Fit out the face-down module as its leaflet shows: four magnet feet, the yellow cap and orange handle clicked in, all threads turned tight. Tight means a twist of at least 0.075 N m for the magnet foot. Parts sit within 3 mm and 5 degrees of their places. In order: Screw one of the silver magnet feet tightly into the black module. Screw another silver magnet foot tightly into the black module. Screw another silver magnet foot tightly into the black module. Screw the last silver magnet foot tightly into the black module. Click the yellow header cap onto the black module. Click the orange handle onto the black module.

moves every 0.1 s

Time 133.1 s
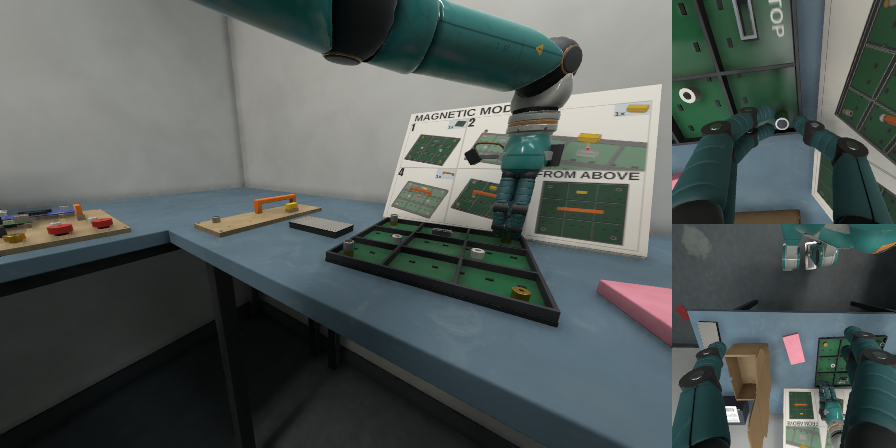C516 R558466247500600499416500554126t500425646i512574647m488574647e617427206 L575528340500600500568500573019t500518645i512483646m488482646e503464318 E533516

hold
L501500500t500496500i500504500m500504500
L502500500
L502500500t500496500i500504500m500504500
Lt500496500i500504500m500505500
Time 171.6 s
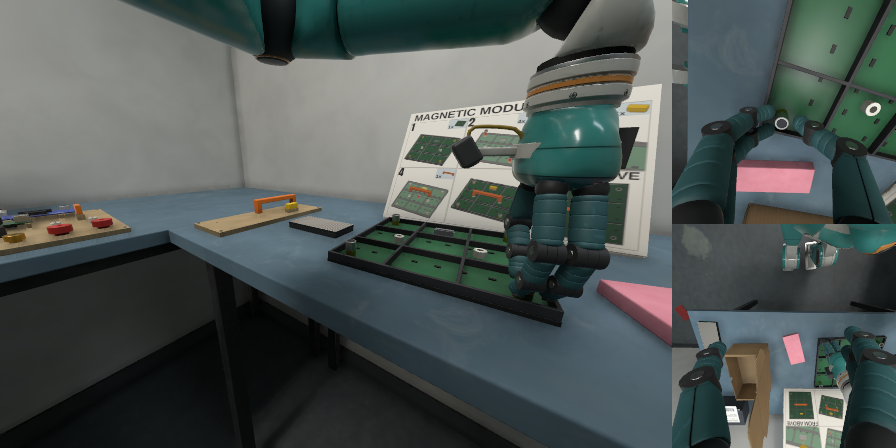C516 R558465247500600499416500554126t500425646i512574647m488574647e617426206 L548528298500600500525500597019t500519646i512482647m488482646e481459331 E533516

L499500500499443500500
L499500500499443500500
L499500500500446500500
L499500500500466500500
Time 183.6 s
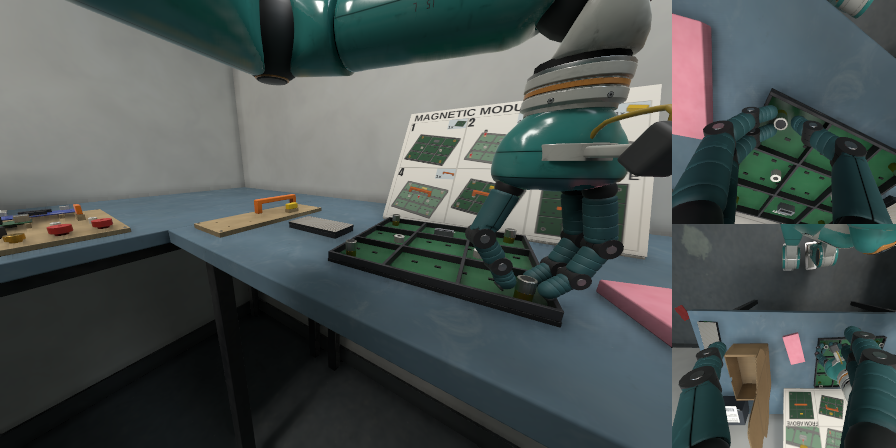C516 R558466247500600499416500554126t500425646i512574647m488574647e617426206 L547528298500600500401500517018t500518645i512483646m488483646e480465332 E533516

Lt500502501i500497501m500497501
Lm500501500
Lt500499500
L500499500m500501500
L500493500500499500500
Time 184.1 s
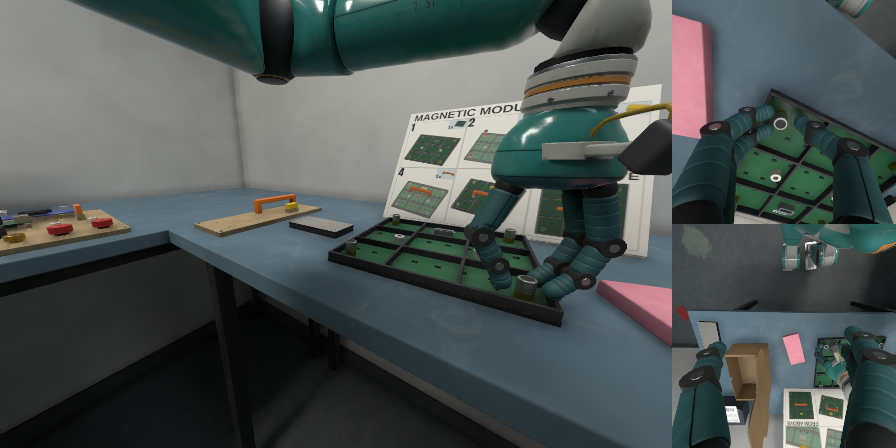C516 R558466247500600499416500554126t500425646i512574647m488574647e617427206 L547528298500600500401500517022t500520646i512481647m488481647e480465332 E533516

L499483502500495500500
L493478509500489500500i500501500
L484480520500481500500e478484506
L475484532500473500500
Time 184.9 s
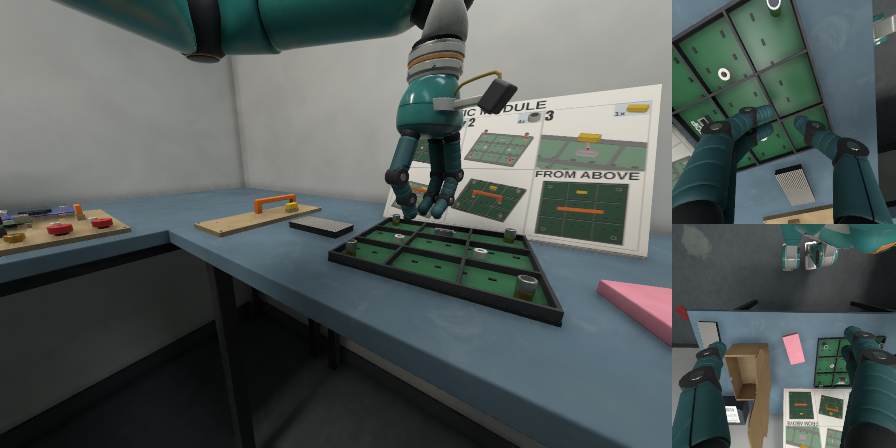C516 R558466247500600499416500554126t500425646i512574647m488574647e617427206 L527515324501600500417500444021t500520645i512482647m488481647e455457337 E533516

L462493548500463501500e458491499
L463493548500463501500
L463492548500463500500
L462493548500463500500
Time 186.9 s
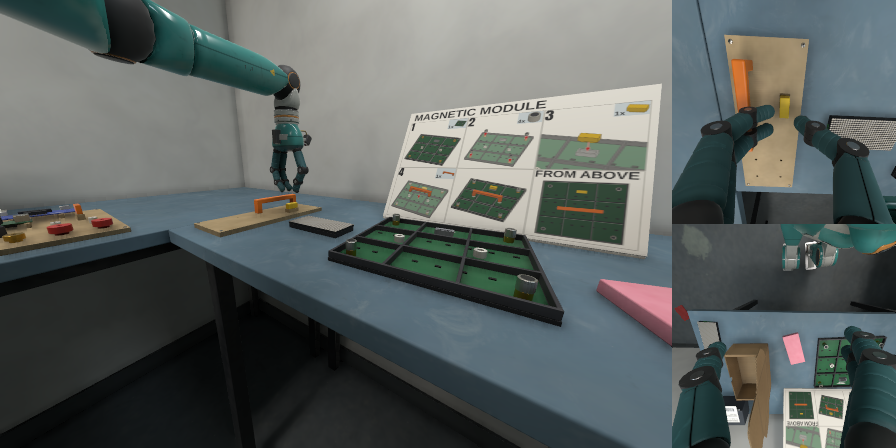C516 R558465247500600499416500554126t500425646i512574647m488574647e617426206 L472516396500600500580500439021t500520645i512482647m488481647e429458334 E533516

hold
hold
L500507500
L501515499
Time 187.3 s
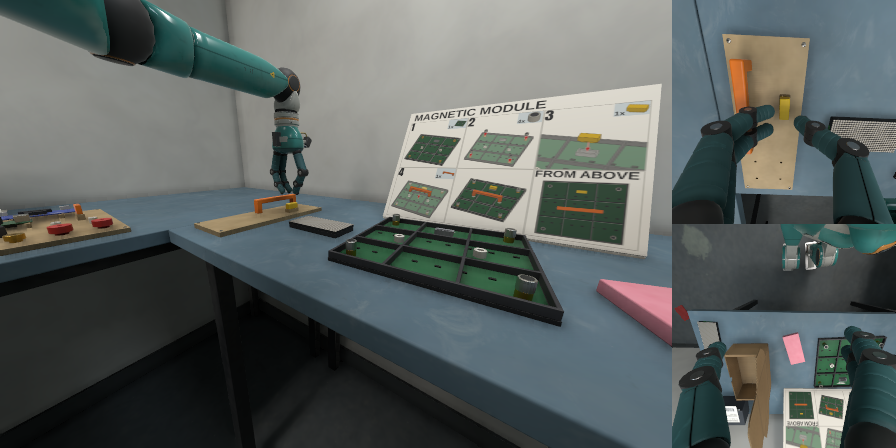C516 R558465247500600499416500554126t500425646i512574647m488574647e617426206 L472519396500600500579500439021t500520645i512482647m488481647e429458334 E533516

L501519499
L500517499
L500515499
L500511500
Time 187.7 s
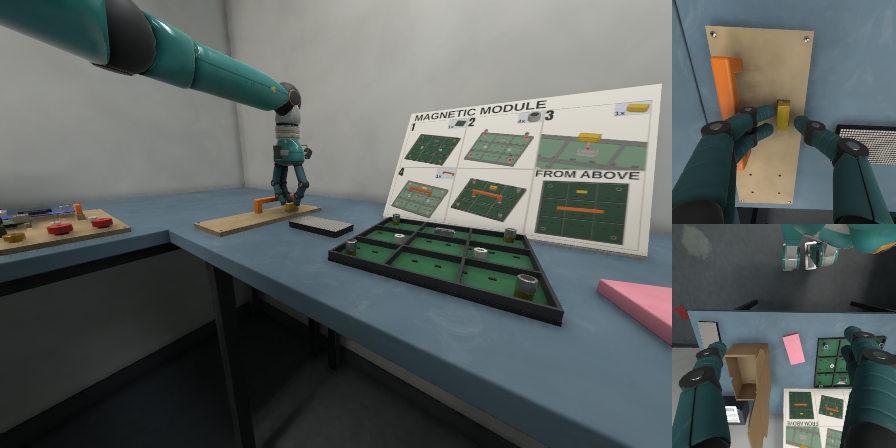C516 R558465247500600499416500554126t500425646i512574647m488574647e617426206 L472526396500600500579500439021t500520645i512482647m488481647e428461334 E533516

L500507500
L500504501
L500502500
L500501500
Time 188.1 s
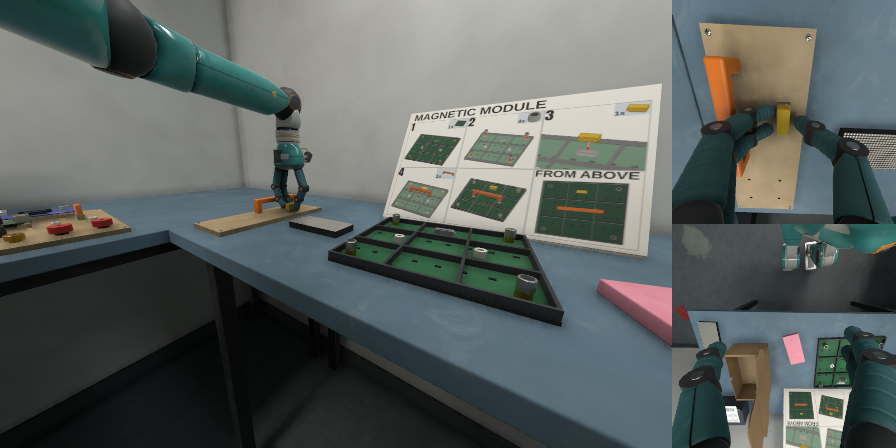C516 R558465247500600499416500554126t500425646i512574647m488574647e617426206 L472527396500600500579500439021t500520645i512482647m488481647e428462335 E533516

hold
hold
Lt500496500i500505500m500505500
Lt500495500i500506500
Lt500495500i500506500m500506500
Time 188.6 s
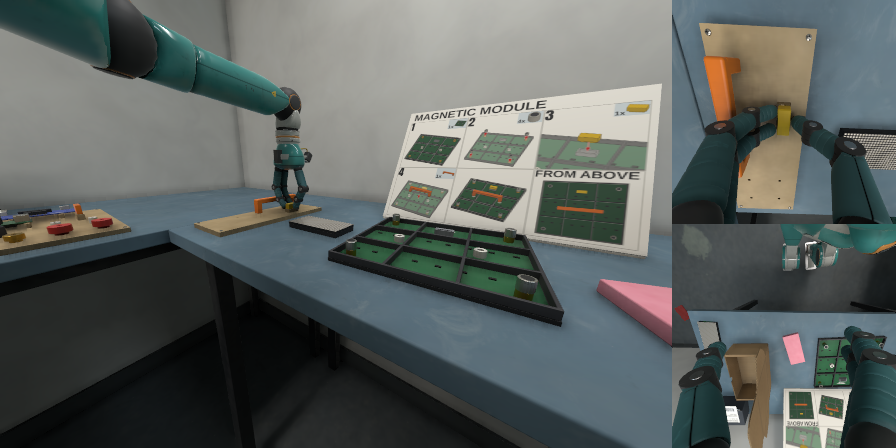C516 R558465247500600499416500554126t500425646i512574647m488574647e617426206 L472527396500600500579500439014t500516645i512486647m488484647e428462335 E533516

Lt500499500i500502500m500501500
Lt500495498i500505498m500505498
Lt500489495i500510496m500509496
Lt500486494i500512495m500511496
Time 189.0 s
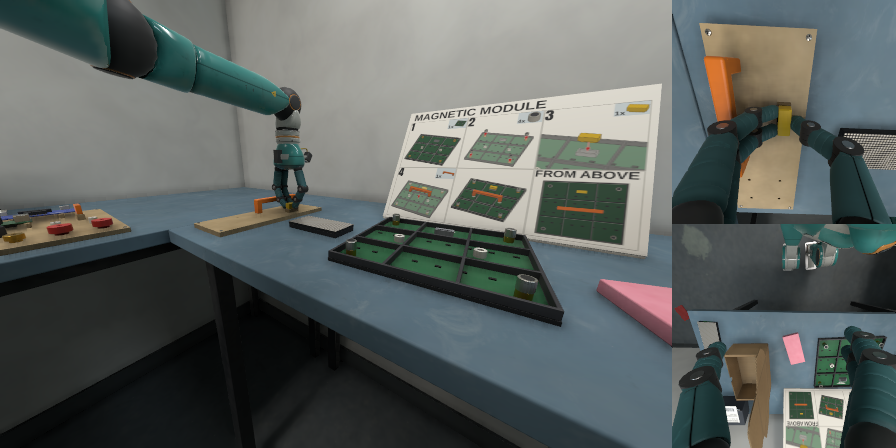C516 R558465247500600499416500554126t500425646i512574647m488574647e617426206 L472527396500600500579500439010t500514645i512487647m488487646e428462335 E533516

hold
L500499500t500486494i500512495m500510496
L500498500t500487494
L500496500
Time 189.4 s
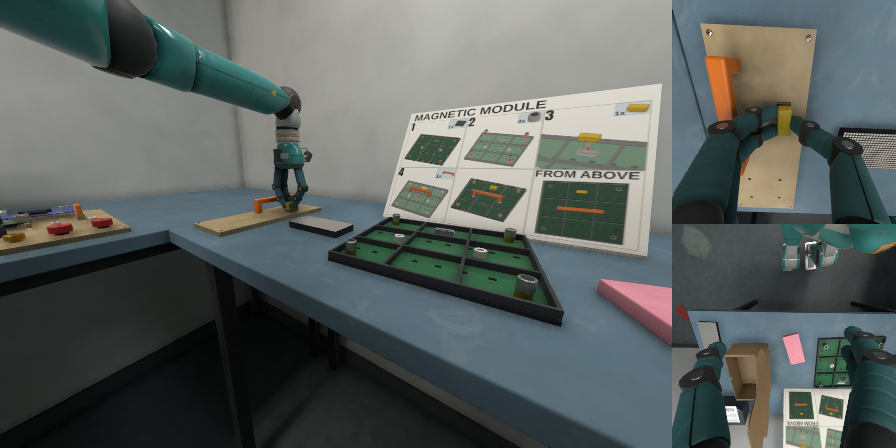C516 R558465247500600499416500554126t500425646i512574647m488574647e617426206 L472527396500600500579500439009t500513645i512488646m488487646e428462335 E533516

L500491500
L500487500
L500482500
L500479500e502488500
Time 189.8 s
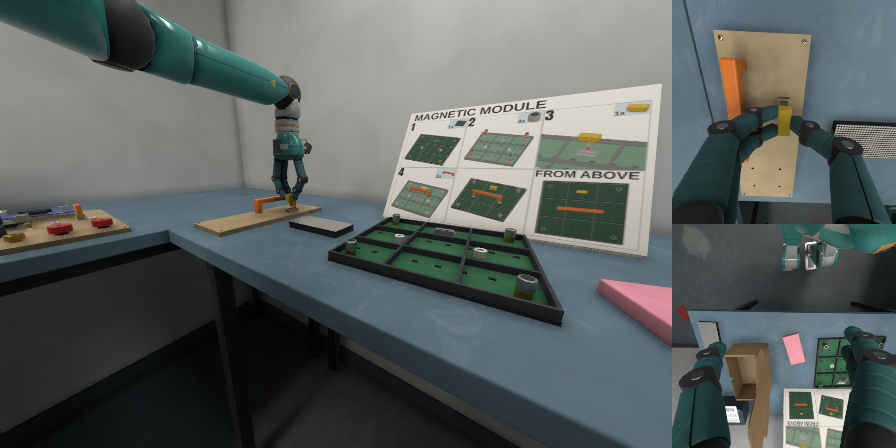C516 R558465247500600499416500554126t500425646i512574647m488574647e617426206 L472520396501600501579500439009t500513644i512488646m488487646e428460334 E533516

L500485500
hold
L500501499499500501500
L500500500
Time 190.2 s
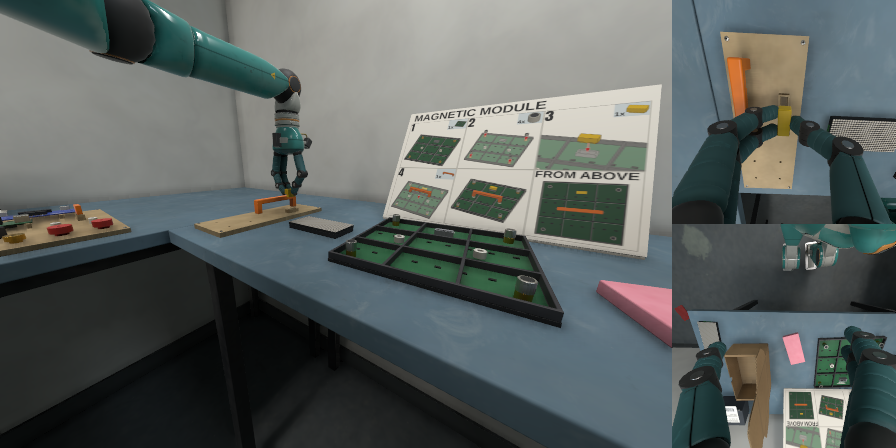C516 R558466247500600499416501554126t500425646i512574647m488574647e617427206 L472518395500600500579500439009t500513644i512488646m488487646e429458334 E533516

L500500500500500500500
L500498500
L503488499500503500500
L508477496500507500500
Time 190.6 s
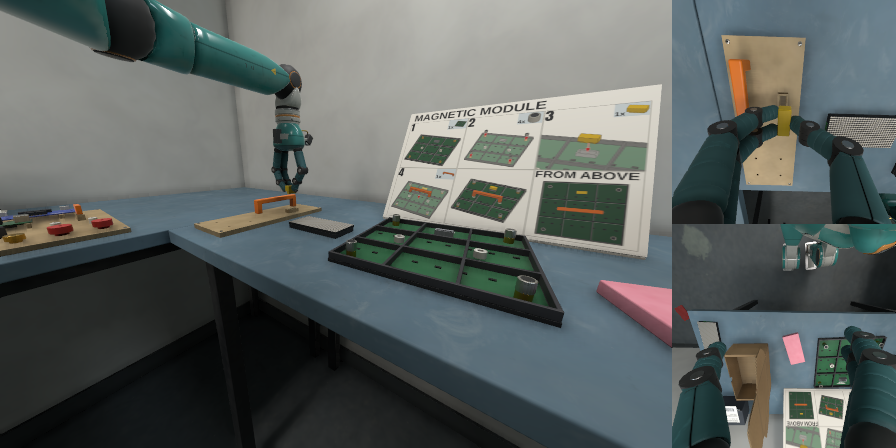C516 R558466247500600499416501554126t500425646i512574647m488574647e618427206 L473515395500600500577500437009t500513644i512488646m488487646e429457334 E533516

L520479489500513500500
L533487481500519500500
L546494474500525500500
L553498470500528500500
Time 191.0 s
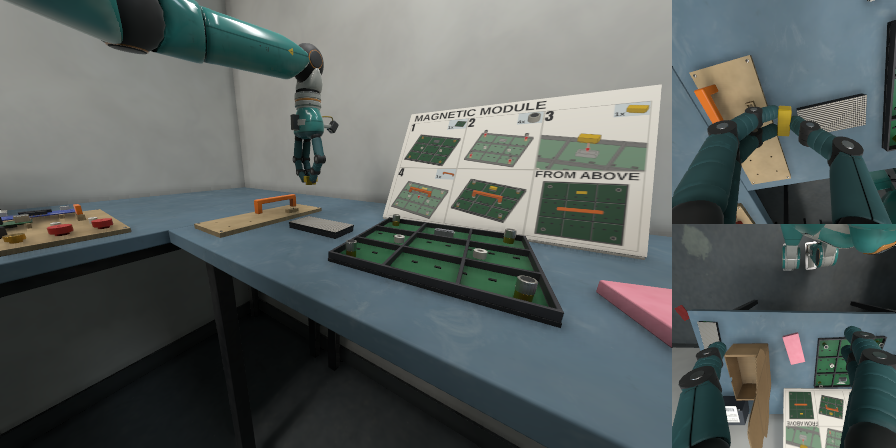C516 R558466247500600499416501554126t500425646i512574647m488574647e617427206 L489509386500600501554500416009t500513644i512488646m488487646e433455335 E533516

L556499468499529500500
L557500468499530500500
L557500468500530500500e533498504
L558500467500530500500
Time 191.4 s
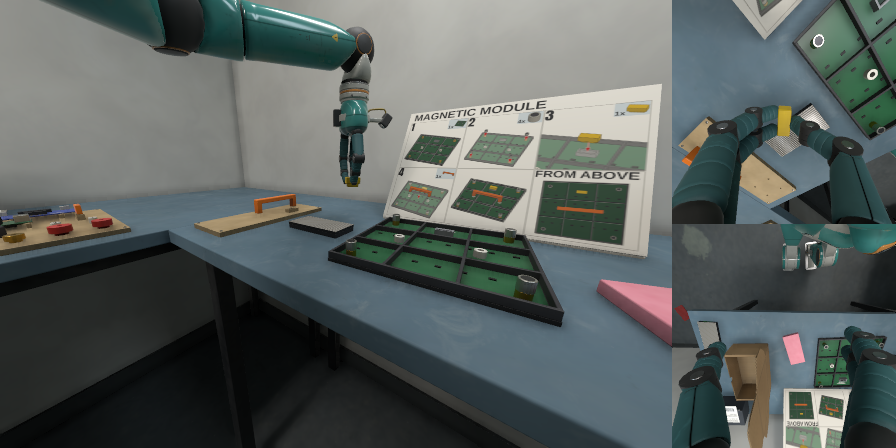C516 R558466247500600499416501554126t500425646i512574647m488574647e617426206 L513509372500600500512500401009t500513644i512488646m488487646e445455336 E533516

L557500467499530500500
L556500469499529500500
L556501469500529499500
L553502470500527499500
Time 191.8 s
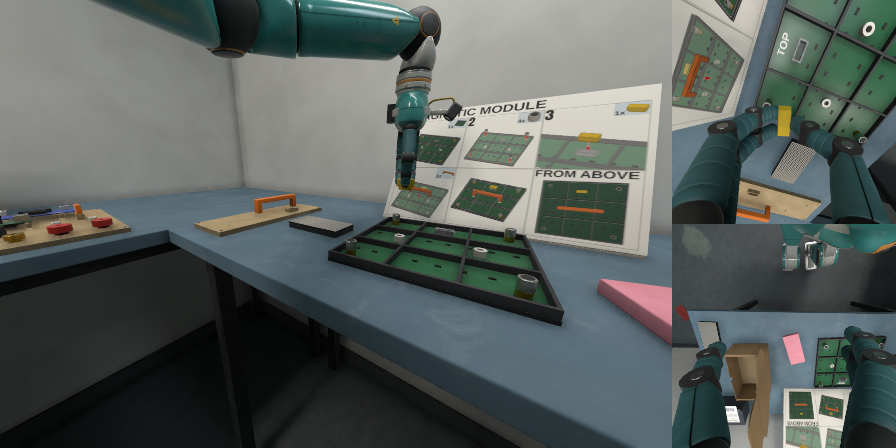C516 R558465247500600499416501554126t500425646i512574647m488574647e617426206 L537509358500600500468500405009t500513644i512488646m488487646e464455336 E533516

L545505474500524499500
L536510479500520500500
L523519487500513500500
L512525494500506500500
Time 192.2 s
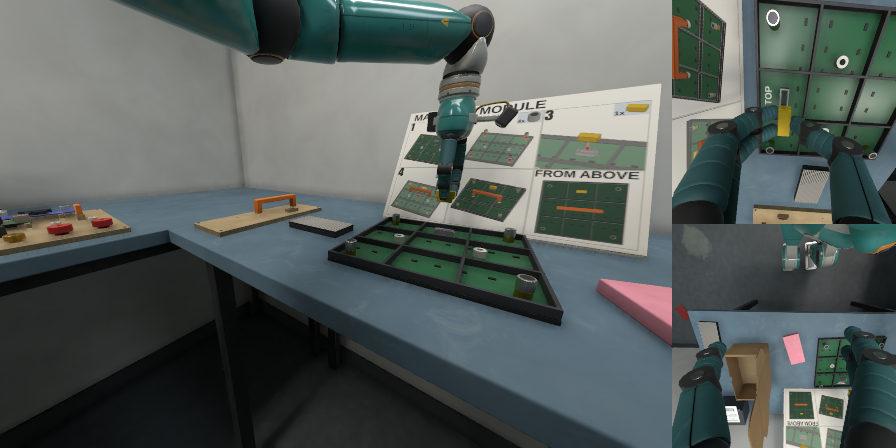C516 R558465247500600499416501554126t500425646i512574647m488574647e617426206 L551515350500600500445499416009t500513644i512488646m488487646e478459332 E533516

L504523498
L501515500
L500509500
L500505500
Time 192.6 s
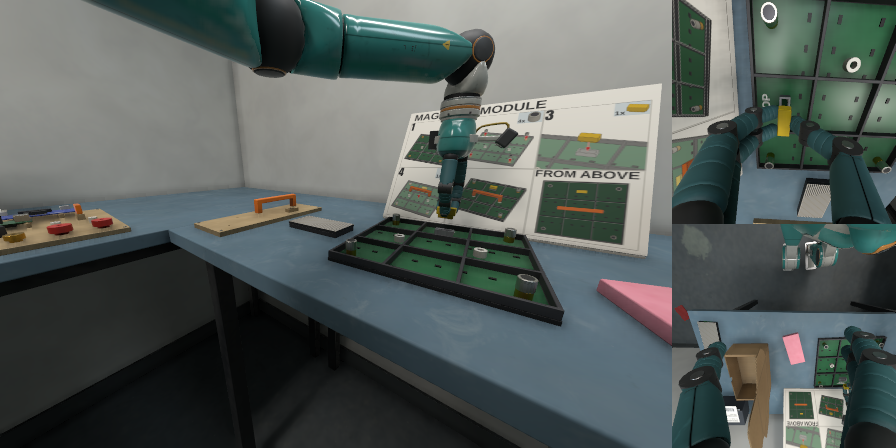C516 R558465247500600499416500554126t500425646i512574647m488574647e617426206 L552521350500600500445499417009t500513644i512488646m488487646e479462332 E533516

hold
hold
hold
L500503499502500498500
L501506498503500497500
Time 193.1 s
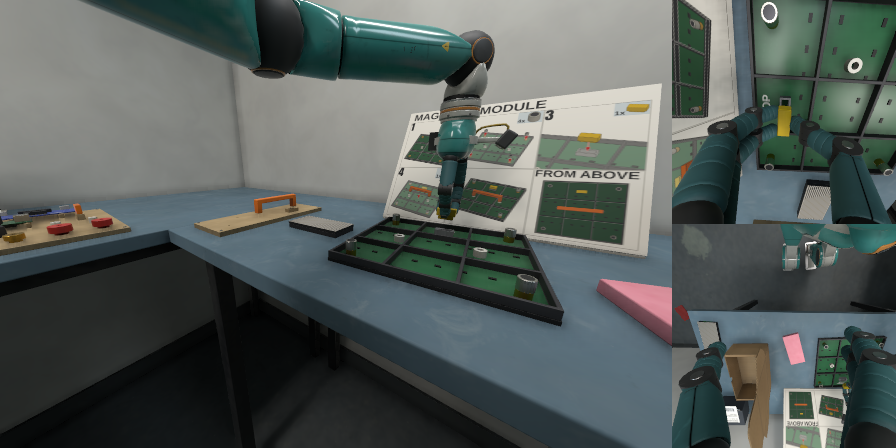C516 R558465247500600499416500554126t500425646i512574647m488574647e617426206 L552522349501600501445501417009t500513644i512488646m488487646e478463333 E533516

L500508498
L500508500501500499500e499501501
L500508501e499500500
L500507500
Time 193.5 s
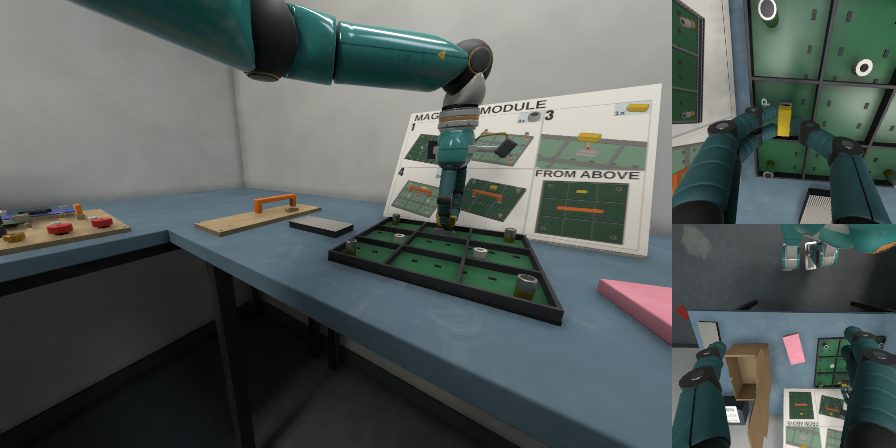C516 R558465247500600499416500554126t500425646i512574647m488574647e617426206 L552525349503600503445504417009t500513644i512488646m488487646e477463333 E533516

L499506499
L499505500
hold
hold
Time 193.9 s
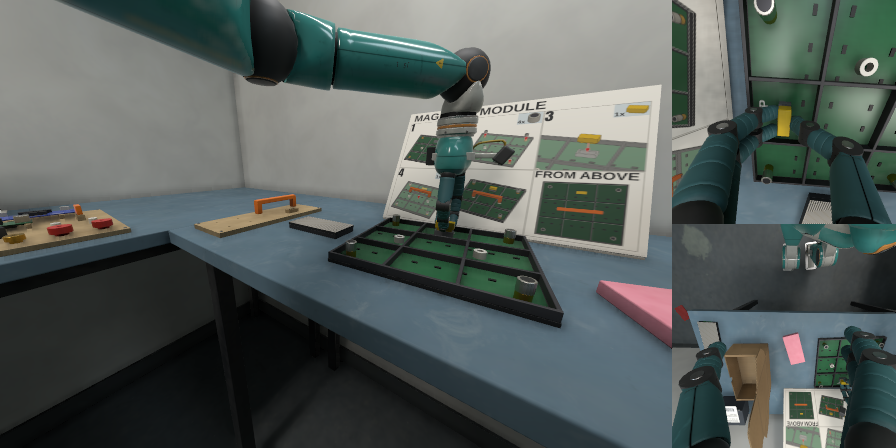C516 R558466247500600499416501554126t500425646i512574647m488574647e617427206 L552528349503600503445504417009t500513644i512488646m488487646e476465333 E533516

L501500500
hold
hold
L500502500
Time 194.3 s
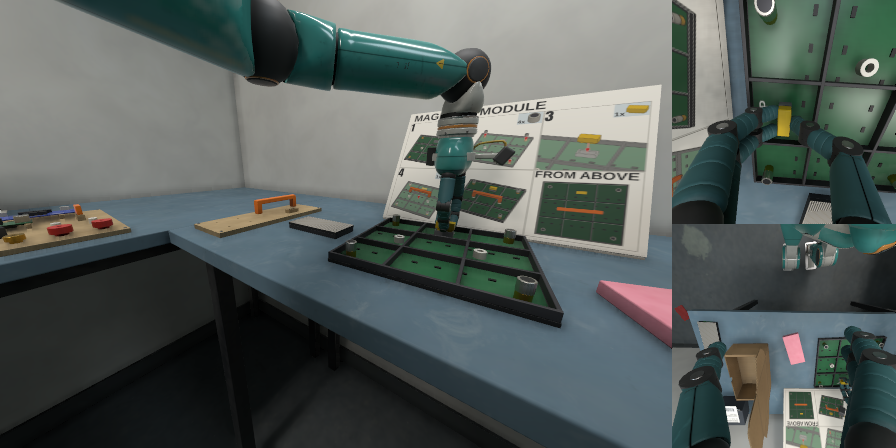C516 R558466247500600499416500554126t500425646i512574647m488574647e617427206 L552528349503600503445504417009t500513644i512488646m488487646e477465333 E533516

L500505500
L500506500
L500506500
L500507500
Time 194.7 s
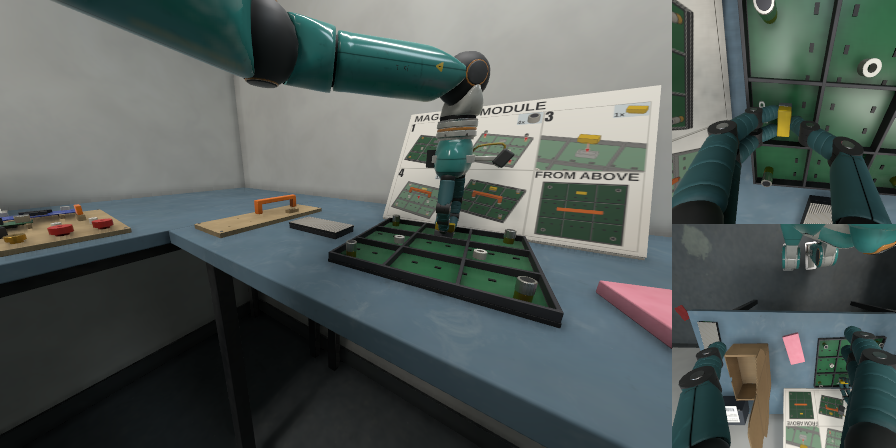C516 R558466247500600499416500554126t500425646i512574647m488574647e618427206 L552529349503600503445504417009t500513644i512488646m488487646e477465333 E533516

L500507500t500487495i500513495m500511496
Lt500486494i500514494
Lm500512496
L500504500
L500501499t500485494
L500498499
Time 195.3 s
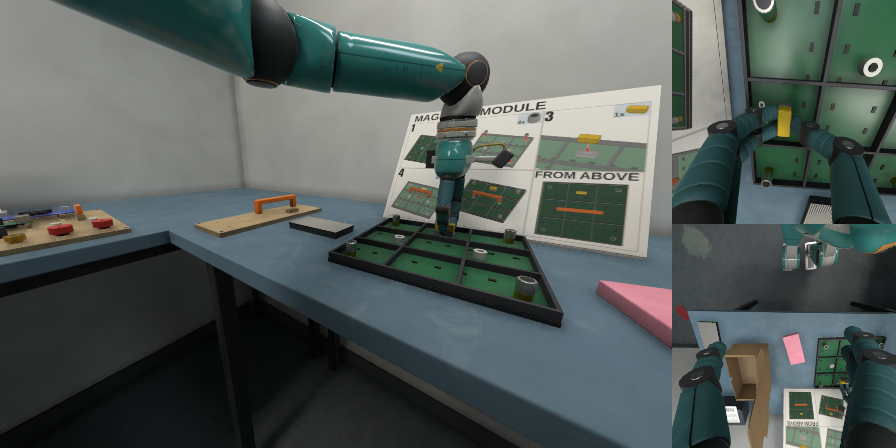C516 R558466247500600499416500554126t500425646i512574647m488574647e618427206 L552529349503600503445504417008t500513644i512488646m488487646e477465333 E533516

L500496499
L501495500
Lt500487494i500513494m500511495
L500497500t500488495i500512495m500510496
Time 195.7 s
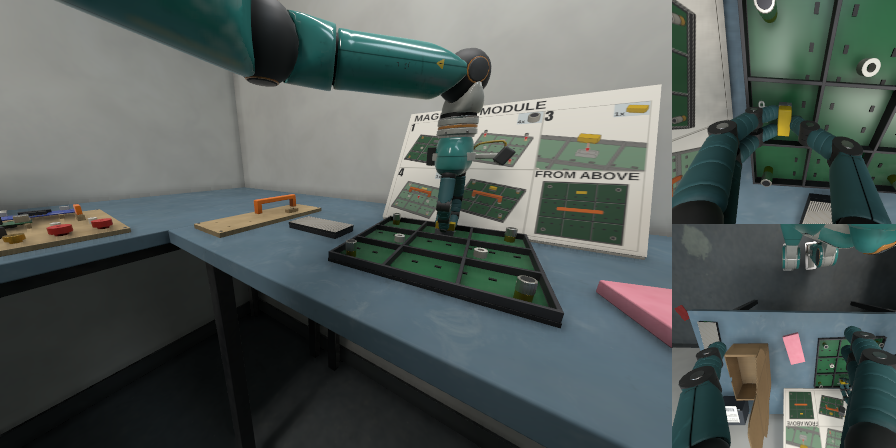C516 R558466247500600499416500554126t500425646i512574647m488574647e617427206 L552528349503600503445504417009t500513645i512488646m488487646e477465333 E533516

Li500511495
Lt500489495m500509496
hold
Lt500492497i500508497m500507497
L500501500t500497499i500503499m500502499
L500502500t500501500i500499500m500499500
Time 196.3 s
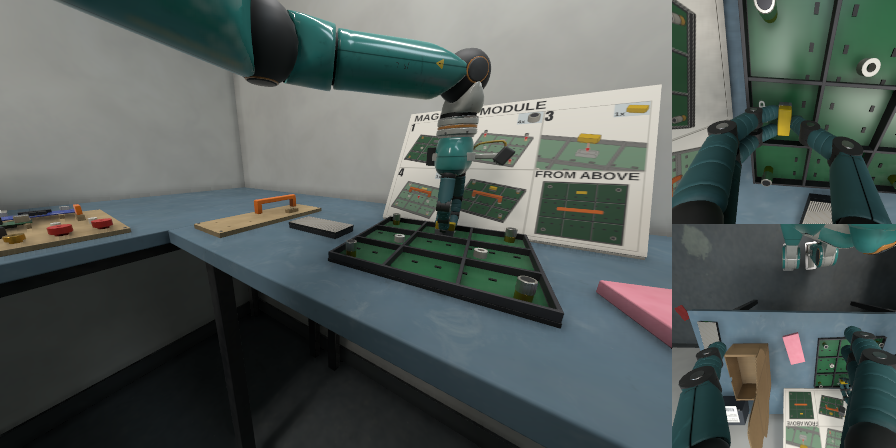C516 R558466247500600499416500554126t500425646i512574647m488574647e617427206 L552528349503600503445504417010t500514645i512487647m488487647e476465333 E533516

Lt500502500i500498500m500498500
Lt500503500i500497500m500497500
L500499500t500504500i500496500m500496500
L499497500t500505500i500494500m500495500
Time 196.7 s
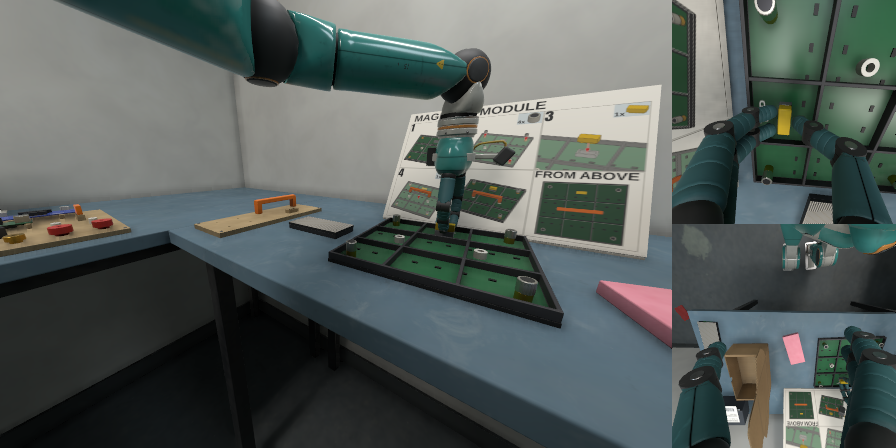C516 R558466247500600499416500554126t500425646i512574647m488574647e617427206 L552528349503600503445504417018t500518645i512484647m488483647e477465333 E533516

L498487501500497500500
L493477503500494500500m500497500
L480476510500488500500
L466480518499483500500
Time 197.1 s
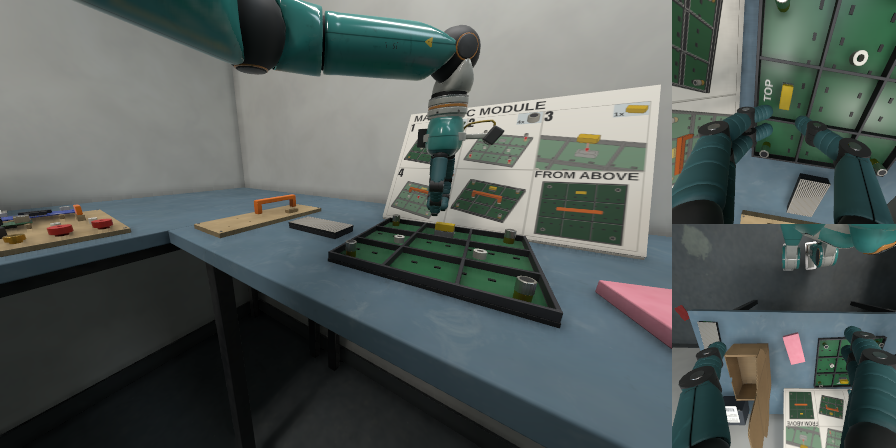C516 R558466247500600499416500554126t500425646i512574647m488574647e617427206 L546519352503600503456504410024t500521645i512480647m488480647e472461334 E533516

L454484526498478500500
L447487531498475500500
L444489533499474500500
L444489533499475500500
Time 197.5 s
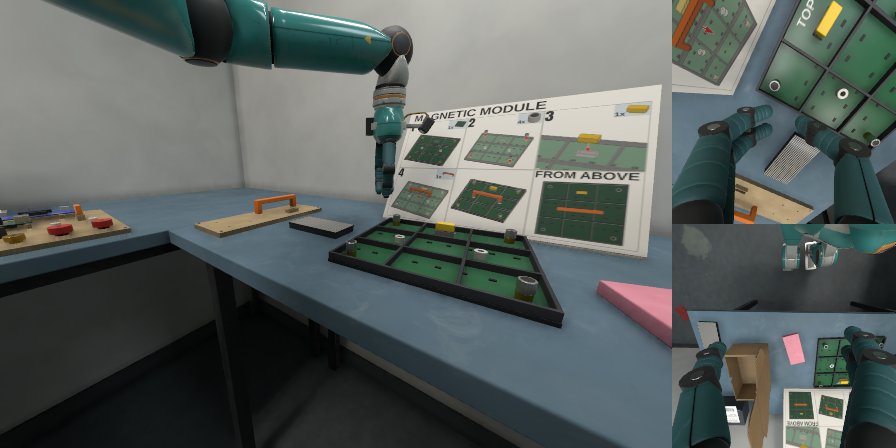C516 R558466247500600499416500554126t500425646i512574647m488574647e617427206 L523513366502600502492503400025t500521645i512480647m488480647e454458337 E533516

L443489534499474500500e462492499
L444489533499474500500e466492497
L444489533499474501500e470494495
L443489533499474501500e474495495
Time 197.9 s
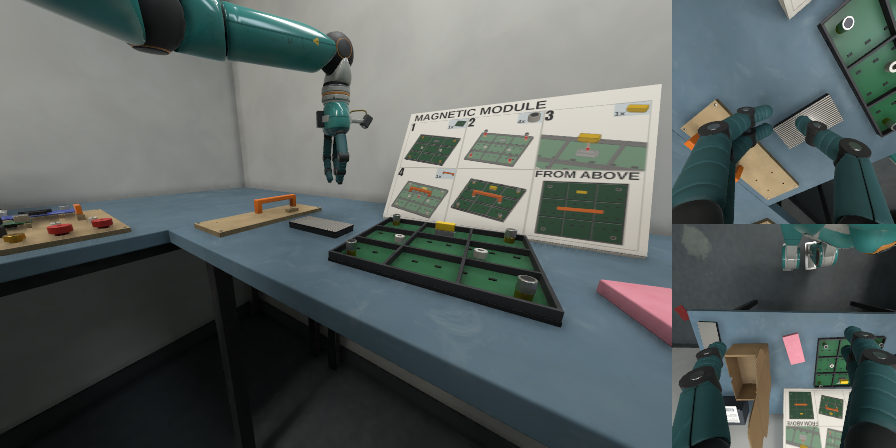C516 R558466247500600499416500554126t500425646i512574647m488574647e617427206 L499508380501600501531501405025t500521645i512480647m488480647e439455336 E533516

L444489533499474500500e478495495
L443488533500474500500
L445490532500475501500
L448493531499476501500
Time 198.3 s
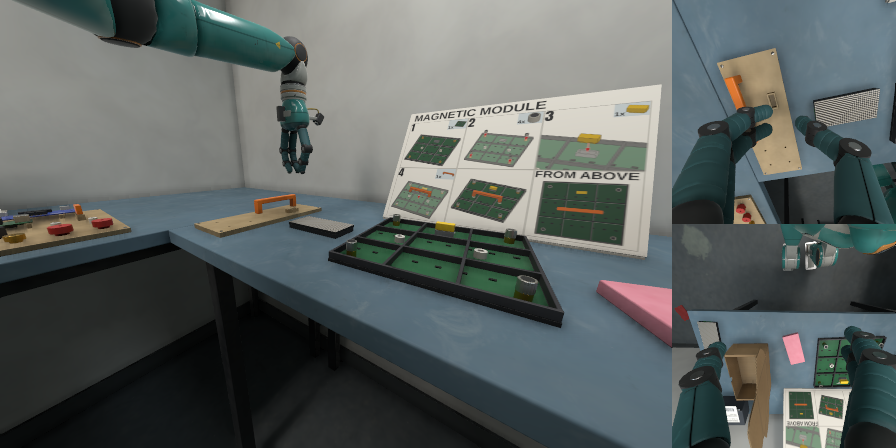C516 R558466247500600499416500554126t500425646i512574647m488574647e618427206 L475504395501600500564500424025t500521645i512480647m488480647e431453334 E533516

L456497526499479501500
L464503521500484501500
L476514514501490501500
L487522508501495501500
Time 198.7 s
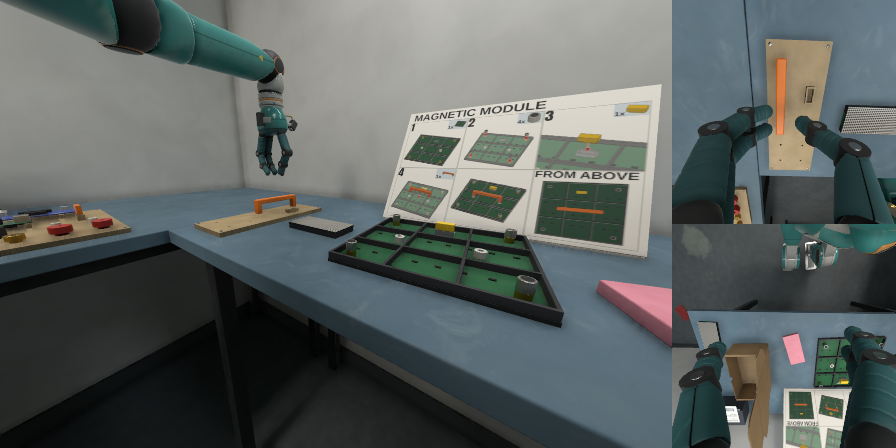C516 R558466247500600499416500554126t500425646i512574647m488574647e617427206 L461507403500600500579500439025t500521645i512480647m488480647e431455334 E533516

L495520503
L499515501
L500509500
L501504500
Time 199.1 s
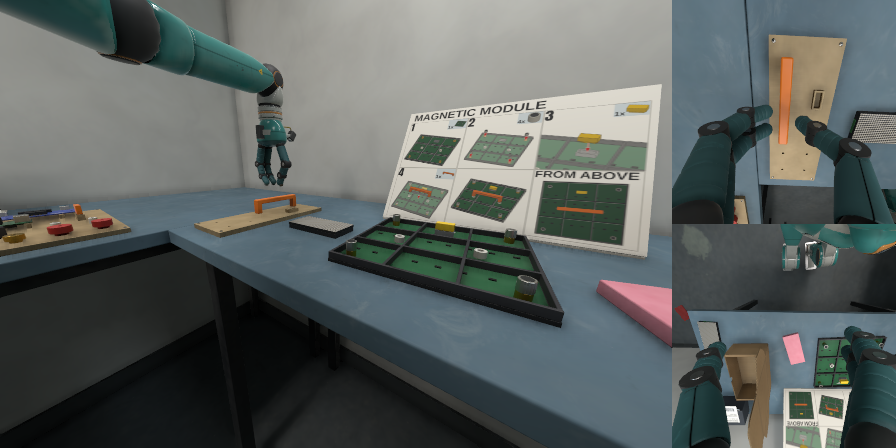C516 R558466247500600499416500554126t500425646i512574647m488574647e617427206 L460513403500600500580500439025t500521645i512480647m488480647e430458335 E533516

hold
L500501500
hold
L500500500
L500501500
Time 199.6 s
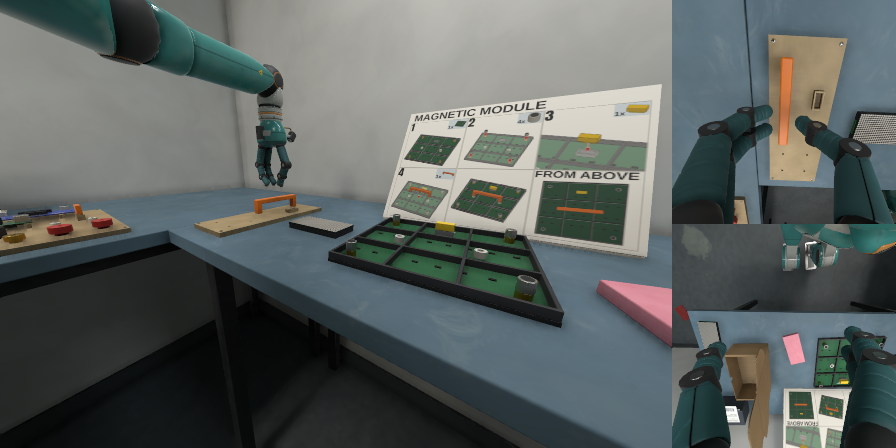C516 R558466247500600499416500554126t500425646i512574647m488574647e617427206 L460513403500600500580500439025t500521645i512480647m488480647e430458335 E533516

L501507499
L501514499
L500518499
L500518499
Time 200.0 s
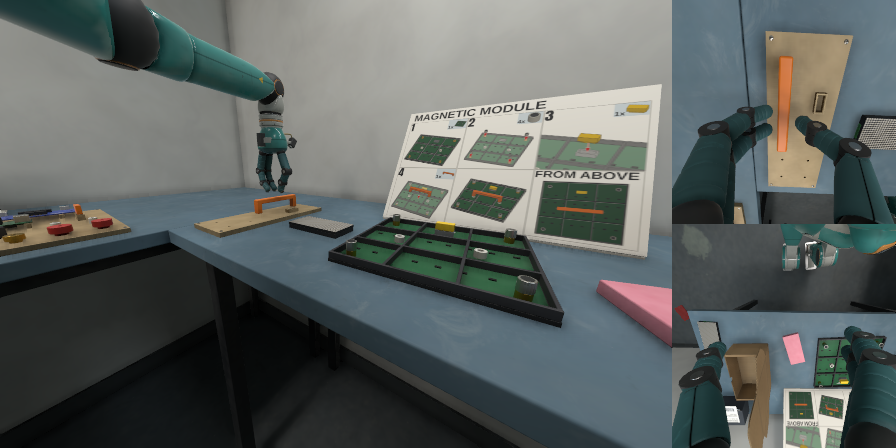C516 R558466247500600499416500554126t500425646i512574647m488574647e617427206 L460519403500600500579500439025t500521645i512480647m488480647e430460335 E533516

L500515500
L500511500
L500507500
L500504500
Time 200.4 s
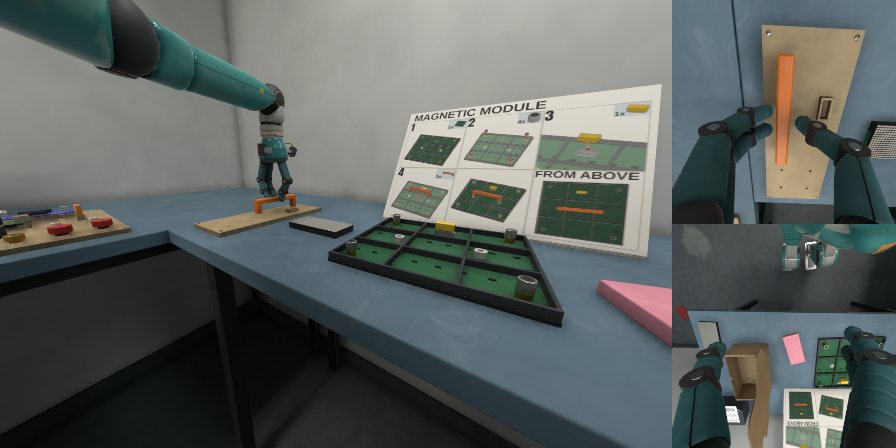C516 R558466247500600499416500554126t500425646i512574647m488574647e617427206 L460524403500600500580500439025t500521645i512480647m488480647e429462335 E533516

L500502500
hold
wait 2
Lt500496500i500505500m500505500
hold
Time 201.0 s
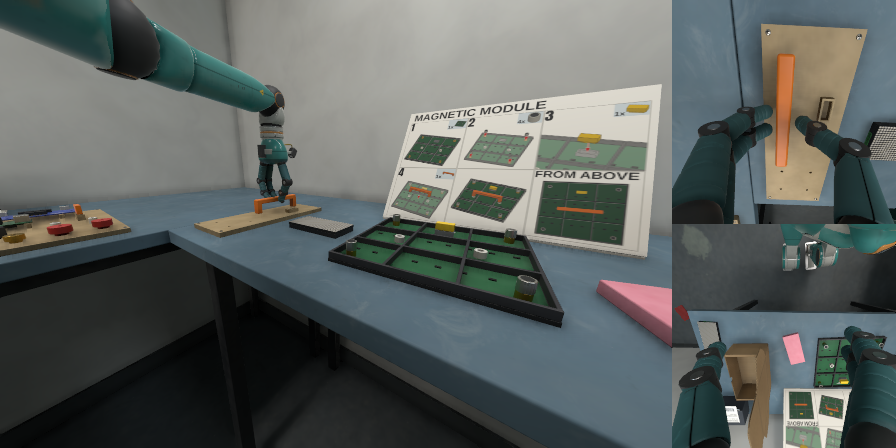C516 R558466247500600499416500554126t500425646i512574647m488574647e617427206 L460524403500600500580500439023t500521645i512480647m488480647e429462335 E533516

Lt500496500i500505500m500505500
Lt500496500i500505500m500505500
Lt500498500i500501500m500501500
Lt500494498i500505498m500505498
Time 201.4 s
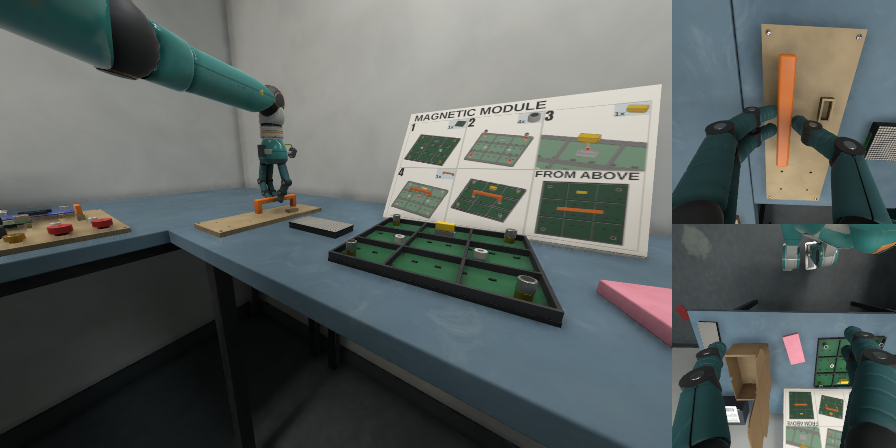C516 R558466247500600499416500554126t500425646i512574647m488574647e617427206 L460524403500600500580500439014t500516645i512485647m488485647e429462335 E533516

Lt500486494i500511495m500511495
Lt500481491i500515493m500515493
Lt500483492i500514494m500513494
Lm500514495
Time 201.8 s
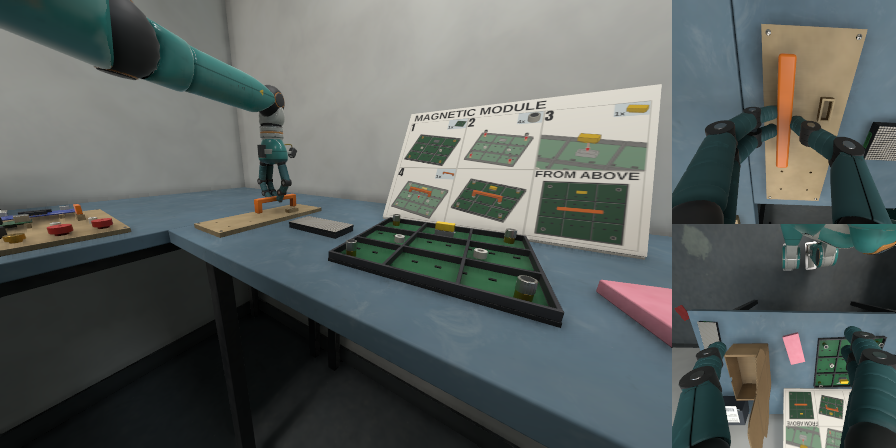C516 R558466247500600499416500554126t500425646i512574647m488574647e617427206 L460524403500600500580500439011t500514644i512487646m488487646e429462335 E533516

L500499500t500483492i500514495
L500497500
L500493500i500515494m500514494
L500489500
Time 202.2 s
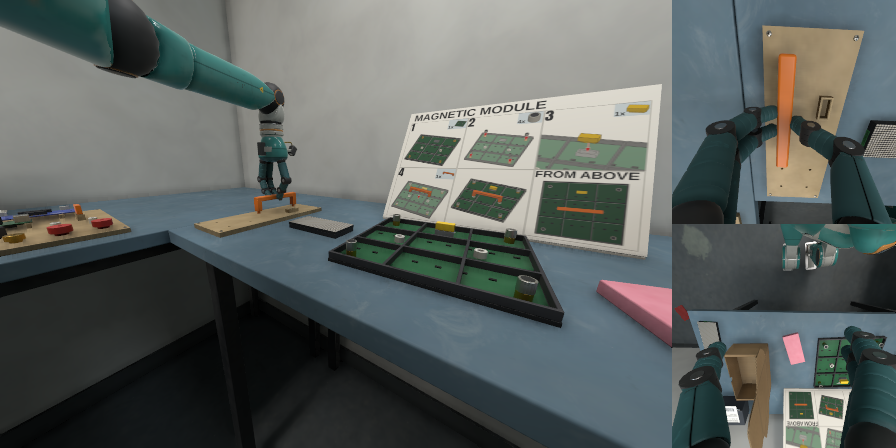C516 R558466247500600499416500554126t500425646i512574647m488574647e617427206 L460522403500600500580500439010t500514644i512487646m488487646e429462335 E533516

L500484500i500514494
L500479500
L500481500t500484493i500513495m500513495
hold
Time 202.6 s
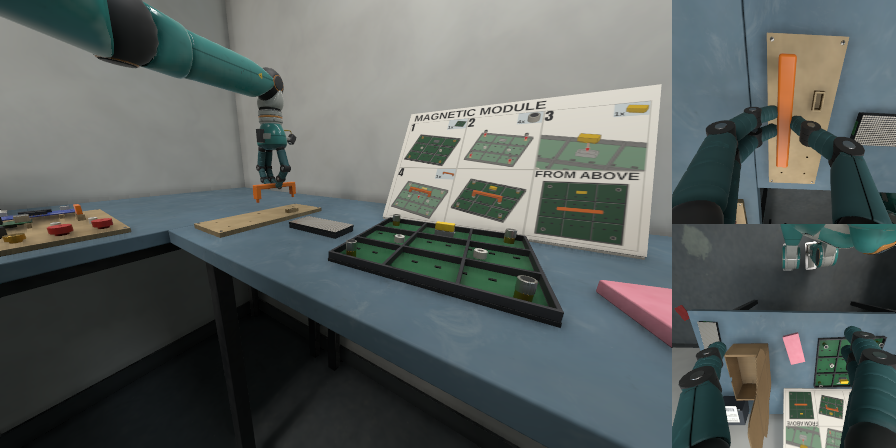C516 R558466247500600499416500554126t500425646i512574647m488574647e617427206 L460515403500600500580500439011t500514644i512487646m488487646e429459334 E533516

hold
hold
Lm500512495
L501497499t500485493
L503487498500502500500
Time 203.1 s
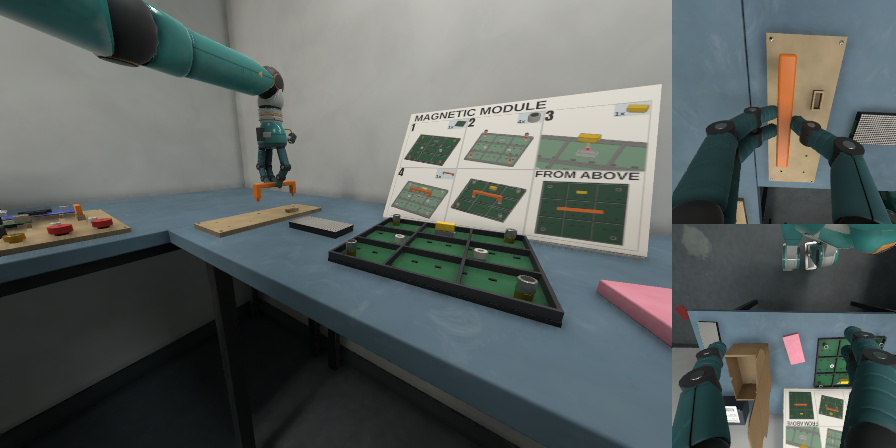C516 R558466247500600499416500554126t500425646i512574647m488574647e617427206 L461514403500600500579500439011t500514644i512487646m488487646e430459334 E533516

L506478495500506500500
L517479485500512500500
L530485474500517500500e492489496
L541492465499522500500e494490496
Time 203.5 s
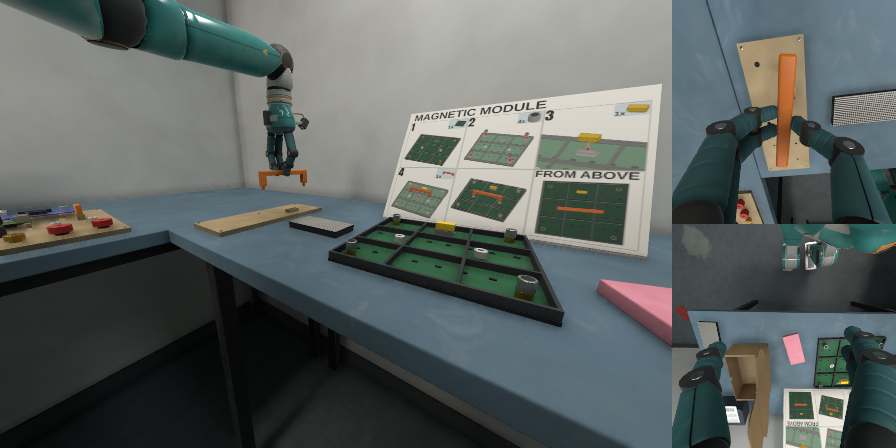C516 R558466247500600499416501554126t500425646i512574647m488574647e618427206 L470506395500600501565501424011t500514644i512487646m488487646e428454333 E533516

L547496460499524500500
L549497458499525500500
L550498457499526500500
L550498457499526500500
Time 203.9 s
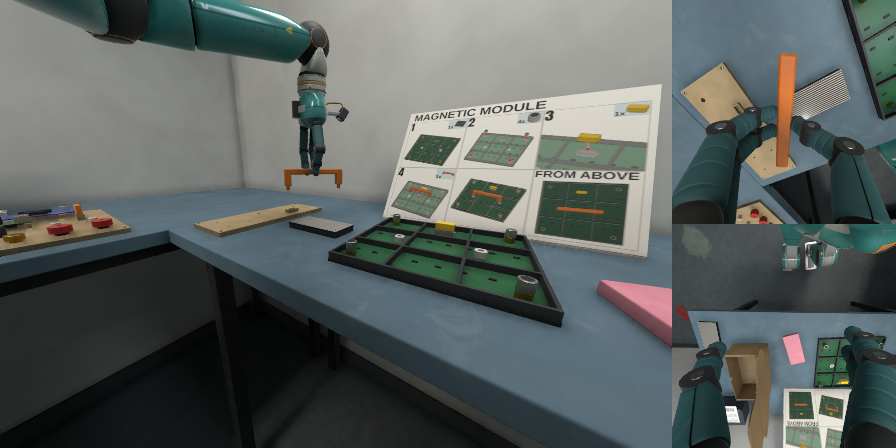C516 R558466247500600499416501554126t500425646i512574647m488574647e617427206 L491505376499600500532501405011t500514644i512487646m488487646e429452333 E533516

L549499458500526499500
L550498458500526499500e523496504
L550498457499526500500
L550498457499526500500
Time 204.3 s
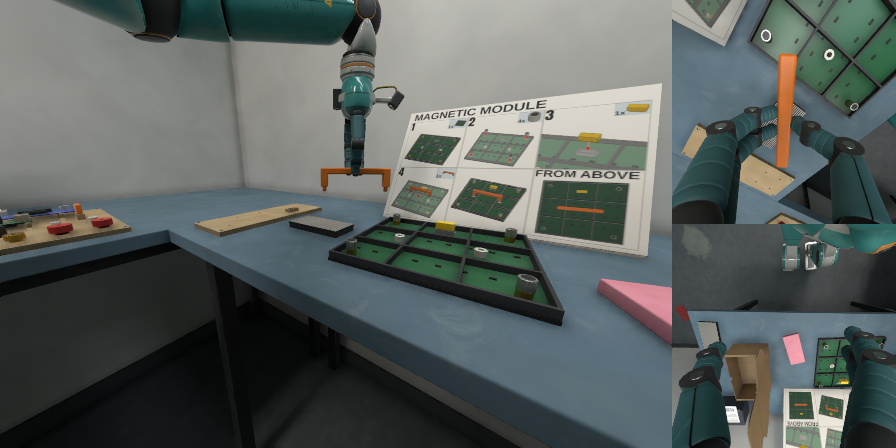C516 R558465247500600499416501554126t500425646i512574647m488574647e618426206 L513504357500600500493500400011t500514644i512487646m488487646e439451335 E533516

L549499458499526500500
L549499458499525500500
L546500460500524500500e539500499
L540504466500521499500e535500497
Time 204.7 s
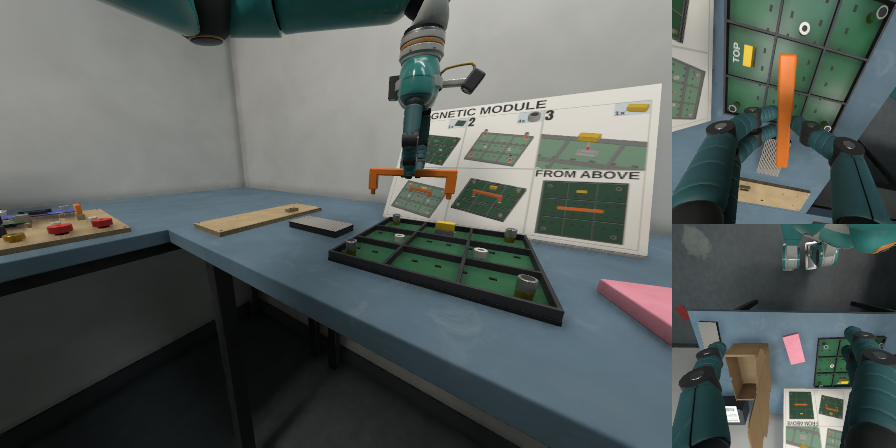C516 R558465247500600499416501554126t500425646i512574647m488574647e617426206 L533504339500600501456500410011t500514644i512487646m488487646e456452336 E533516

L532509473500517499500e529503497
L520518482499511500500
L511524491499505500500
L504522497
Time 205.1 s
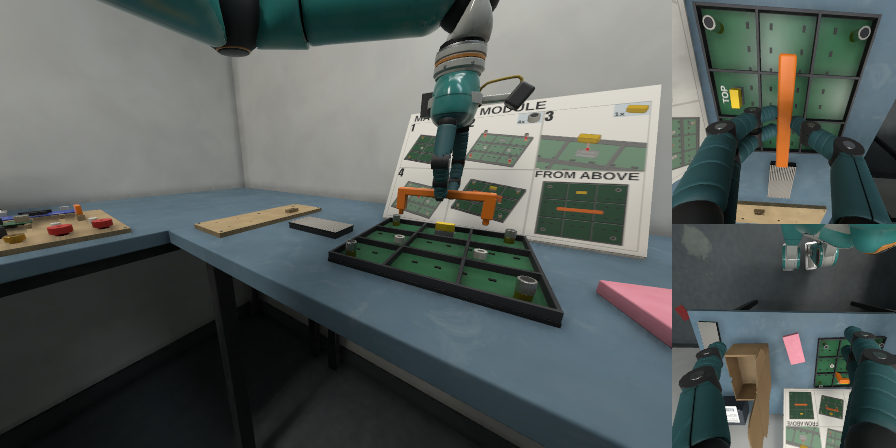C516 R558466247500600499416501554126t500425646i512574647m488574647e617427206 L541512332499600500444499417011t500514644i512487646m488487646e466455335 E533516

L501515499
L500508500
L500504500
hold
